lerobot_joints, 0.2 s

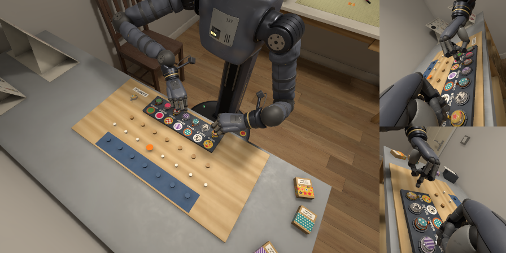R joints 67 39 -92 127 31 -40 50, 402 49 893, 10 33 -94, 51 80 33, 0, tips 23 46 81, 17 51 126, 6 44 75, -10 40 69, -22 39 61. L joints -7 21 20 132 -107 90 145, 380 213 893, 13 -32 -94, -58 74 -33, 0, tips 21 -44 80, 17 -48 125, 6 -44 75, -10 -40 66, -22 -39 60. Torso joints 665. Base. Camera 785 420 1582, -41 -36 -84, -67 74 1
{"right_j1.pos": 67.3, "right_j2.pos": 38.5, "right_j3.pos": -92.1, "right_j4.pos": 126.7, "right_j5.pos": 30.8, "right_j6.pos": -39.7, "right_j7.pos": 49.9, "right_grip.pos": 0, "right_thumb_x.pos": 22.8, "right_thumb_y.pos": 46.2, "right_thumb_z.pos": 81.5, "right_index_x.pos": 16.9, "right_index_y.pos": 51.5, "right_index_z.pos": 125.6, "right_middle_x.pos": 5.9, "right_middle_y.pos": 43.7, "right_middle_z.pos": 74.8, "right_ring_x.pos": -9.7, "right_ring_y.pos": 39.8, "right_ring_z.pos": 68.8, "right_little_x.pos": -22.3, "right_little_y.pos": 38.5, "right_little_z.pos": 60.7, "left_j1.pos": -6.5, "left_j2.pos": 20.6, "left_j3.pos": 20.4, "left_j4.pos": 131.6, "left_j5.pos": -106.9, "left_j6.pos": 89.9, "left_j7.pos": 145.0, "left_grip.pos": 0, "left_thumb_x.pos": 20.7, "left_thumb_y.pos": -44.1, "left_thumb_z.pos": 80.2, "left_index_x.pos": 17.2, "left_index_y.pos": -47.7, "left_index_z.pos": 124.5, "left_middle_x.pos": 5.8, "left_middle_y.pos": -43.6, "left_middle_z.pos": 74.6, "left_ring_x.pos": -9.6, "left_ring_y.pos": -39.8, "left_ring_z.pos": 66.3, "left_little_x.pos": -22.3, "left_little_y.pos": -38.7, "left_little_z.pos": 59.6, "t1.pos": 665.0, "forward.pos": 0.0, "left.pos": 0.0, "turn_left.pos": 0.0}

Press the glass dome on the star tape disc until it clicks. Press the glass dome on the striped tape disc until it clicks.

{"right_j1.pos": 66.5, "right_j2.pos": 38.2, "right_j3.pos": -92.1, "right_j4.pos": 126.3, "right_j5.pos": 30.0, "right_j6.pos": -39.6, "right_j7.pos": 49.9, "right_grip.pos": 0, "right_thumb_x.pos": 21.4, "right_thumb_y.pos": 44.8, "right_thumb_z.pos": 80.5, "right_index_x.pos": 16.9, "right_index_y.pos": 48.1, "right_index_z.pos": 124.8, "right_middle_x.pos": 5.9, "right_middle_y.pos": 43.5, "right_middle_z.pos": 75.3, "right_ring_x.pos": -9.7, "right_ring_y.pos": 39.8, "right_ring_z.pos": 66.6, "right_little_x.pos": -22.1, "right_little_y.pos": 38.5, "right_little_z.pos": 60.0, "left_j1.pos": -7.0, "left_j2.pos": 20.3, "left_j3.pos": 20.3, "left_j4.pos": 131.2, "left_j5.pos": -107.2, "left_j6.pos": 89.5, "left_j7.pos": 144.2, "left_grip.pos": 0, "left_thumb_x.pos": 20.6, "left_thumb_y.pos": -44.0, "left_thumb_z.pos": 80.0, "left_index_x.pos": 17.0, "left_index_y.pos": -48.0, "left_index_z.pos": 124.8, "left_middle_x.pos": 5.9, "left_middle_y.pos": -43.7, "left_middle_z.pos": 75.1, "left_ring_x.pos": -9.7, "left_ring_y.pos": -39.9, "left_ring_z.pos": 66.5, "left_little_x.pos": -22.2, "left_little_y.pos": -38.6, "left_little_z.pos": 59.8, "t1.pos": 664.9, "forward.pos": 0.0, "left.pos": 0.0, "turn_left.pos": 0.0}
